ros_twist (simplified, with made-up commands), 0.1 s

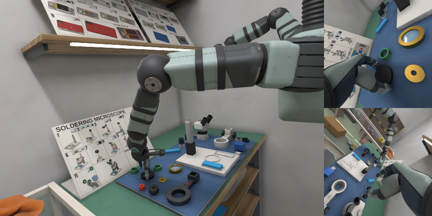R 470 -235 345, 0 0 -100, 9 100 0, 27, tips 13 12 104, 13 66 105, 5 36 62, -8 34 55. L 576 213 27, 0 0 -100, -71 71 0, 55, tips 13 -4 105, 20 -72 105, 5 -71 106, -9 -33 56. Base. Camera 41 677 420, 65 -74 -18, -76 -65 -11

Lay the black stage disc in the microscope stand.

right_twist: {linear: {x: 0.000, y: 0.000, z: 0.000}, angular: {x: 0.00, y: 0.00, z: 0.00}}
right_gripper: {position: 0.027}
right_thumb: {thumb_x: 0.000, thumb_y: 0.000, thumb_z: 0.000}
right_index: {index_x: 0.000, index_y: 0.000, index_z: 0.000}
right_middle: {middle_x: 0.000, middle_y: 0.000, middle_z: 0.000}
right_ring: {ring_x: 0.000, ring_y: 0.000, ring_z: 0.000}
left_twist: {linear: {x: 0.001, y: -0.002, z: 0.006}, angular: {x: 0.00, y: 0.00, z: 0.00}}
left_gripper: {position: 0.037}
left_thumb: {thumb_x: 0.005, thumb_y: -0.070, thumb_z: -0.015}
left_index: {index_x: -0.005, index_y: 0.042, index_z: -0.005}
left_middle: {middle_x: 0.000, middle_y: 0.040, middle_z: -0.011}
left_ring: {ring_x: 0.000, ring_y: 0.000, ring_z: -0.010}
cmd_vel: {linear: {x: 0.000, y: 0.000}, angular: {z: 0.00}}
